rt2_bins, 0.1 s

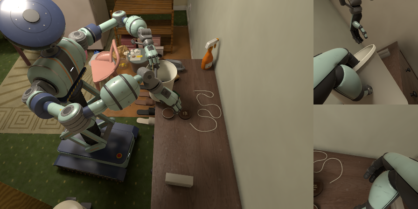R 684 -127 274, -3 17 -98, 96 -27 -8, 60, tips 15 9 125, 21 85 125, 4 85 125, -12 85 121. L 532 161 210, 23 -39 -89, -47 76 -45, 0, tips 15 -40 123, 21 -57 124, 4 -50 124, -13 -51 121. Camera 769 -703 1043, -15 59 -80, 98 21 -3

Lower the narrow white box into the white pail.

0 133 116 122 128 125 113 94 128 128 128 128 128 128 128 128 128 128 128 128 128 128 128 128 128 128 255 128 128 128 128 128 128 128 128 128 128 128 128
